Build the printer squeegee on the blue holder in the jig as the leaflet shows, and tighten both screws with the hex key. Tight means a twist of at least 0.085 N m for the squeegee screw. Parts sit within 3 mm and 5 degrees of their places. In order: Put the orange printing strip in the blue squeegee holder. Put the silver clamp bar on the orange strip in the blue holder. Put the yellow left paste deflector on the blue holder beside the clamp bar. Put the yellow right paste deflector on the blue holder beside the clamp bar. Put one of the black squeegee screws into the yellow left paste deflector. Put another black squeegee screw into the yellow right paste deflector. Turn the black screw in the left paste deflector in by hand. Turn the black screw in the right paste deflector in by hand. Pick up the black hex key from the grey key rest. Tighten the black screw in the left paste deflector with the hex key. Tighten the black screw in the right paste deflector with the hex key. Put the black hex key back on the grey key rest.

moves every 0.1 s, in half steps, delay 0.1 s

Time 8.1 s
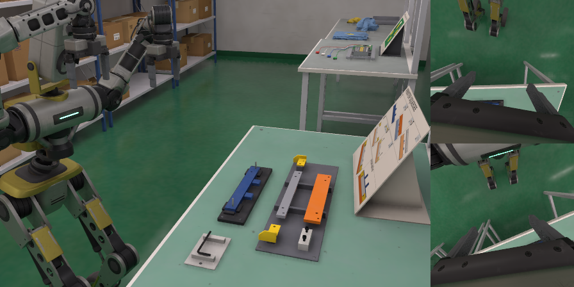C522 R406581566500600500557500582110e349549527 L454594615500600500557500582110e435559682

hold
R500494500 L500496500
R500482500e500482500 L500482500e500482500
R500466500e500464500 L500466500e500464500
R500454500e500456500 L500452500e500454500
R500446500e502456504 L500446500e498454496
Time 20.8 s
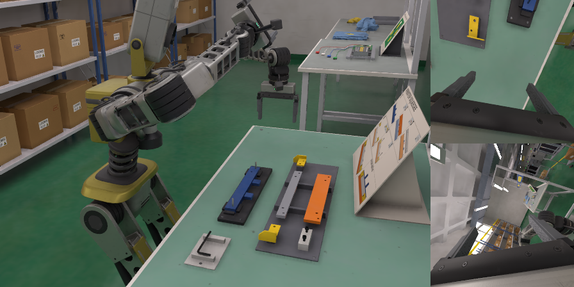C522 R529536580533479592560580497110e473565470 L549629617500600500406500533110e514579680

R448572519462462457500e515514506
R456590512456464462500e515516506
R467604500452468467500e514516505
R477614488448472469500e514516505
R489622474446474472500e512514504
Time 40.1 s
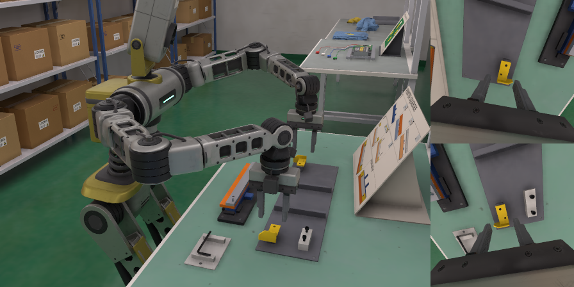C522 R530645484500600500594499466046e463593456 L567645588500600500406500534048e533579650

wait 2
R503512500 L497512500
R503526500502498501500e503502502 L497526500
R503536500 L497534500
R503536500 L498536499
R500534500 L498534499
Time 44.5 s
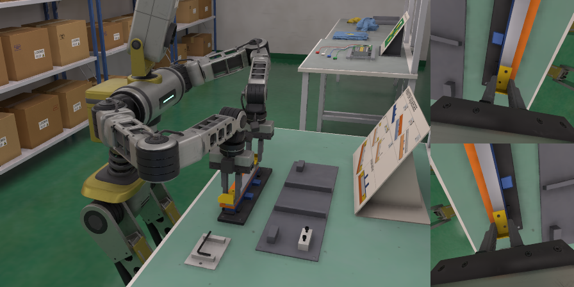C522 R506648518500600500594500467023e466593458 L526648576500600500406500533023e533575646

R500510500 L500510500
R500512500 L500512500
R500510500 L500510500
hold
R500502500 L500502500
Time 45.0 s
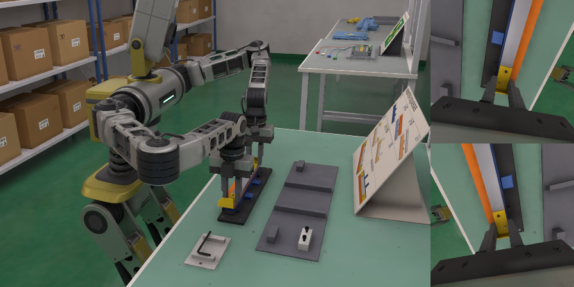C522 R506651518500600500594500467023e466594458 L526651576500600500405500533023e534577645

hold
hold
R500502500500500500515 L500502500500500500515
Le498494499
hold
hold
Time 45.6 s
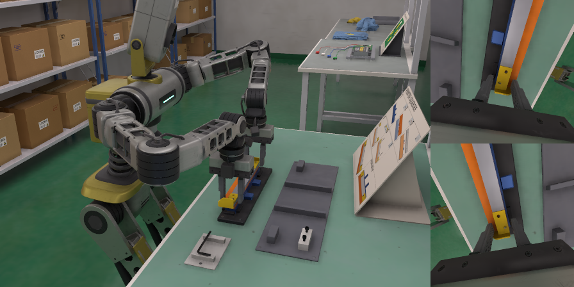C522 R506652518500600500594500467038e466595458 L526652576500600500405500533038e534577645

R500492500 L499492502
R500478500 L500480500
R509462494 L504464508
R524448485 L512450521
R543452470499500502497 L519450534500488500497
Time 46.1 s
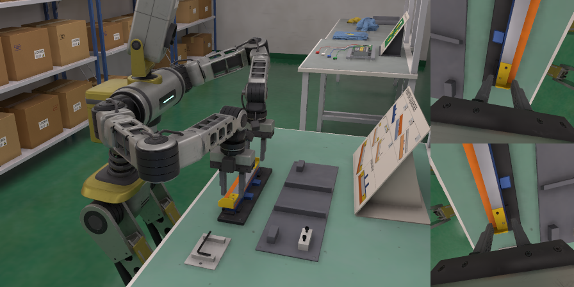C522 R507646517500600500594500467038e466593458 L527646578500600500405500533038e533574646

R562468457 L525466546500466500500
R578484446500500500497 L530482553500440500497
R584494441 L531492556500418500500e474496551
R587500440498500499497 L529496554500404500500e474494545
R588504439 L530498553500400500500
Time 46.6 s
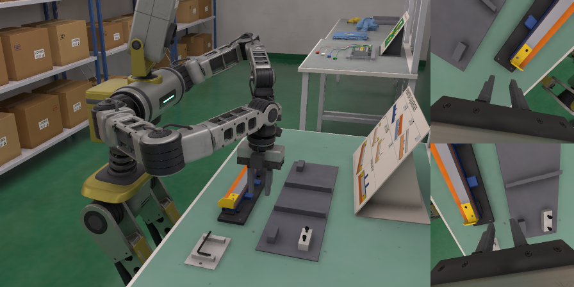C522 R526639504499600500594501467030e468590459 L534639591500600500401500483032e527572660

R583506442498500499497 L530500553502400501495
R571506448 L529500554502400501500
R561508456 L529500554501400498500
R554510461 L529500554501400498500e474504535
R546514469 L530500553500400500496e474504531
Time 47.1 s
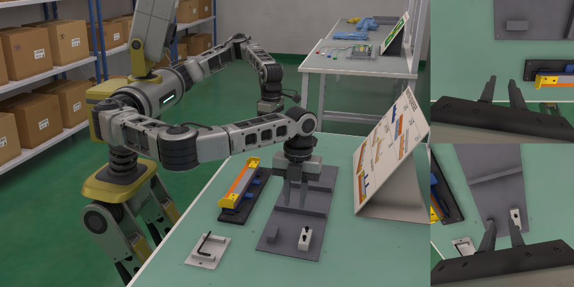C522 R545641490499600500594501467027e477591465 L542639605500600500455500411027e520574672

R533518480 L529500552500400500500e476508529
R520518487 L524500548500410500500e479510524
L521498538501428498500
L514500525503454500500
L507500510502480501500
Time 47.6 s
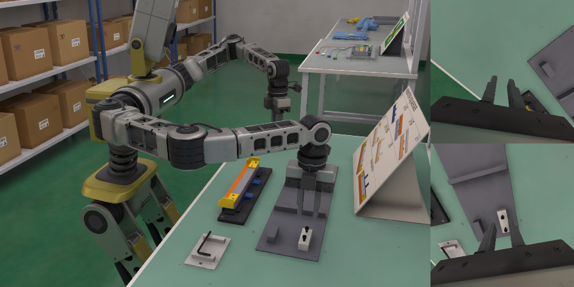C522 R551644486500600499594500467027e481592469 L549639617500600500532500405023e514576679

L502500501
L500500500500500500500
hold
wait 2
R500512500
R502526501
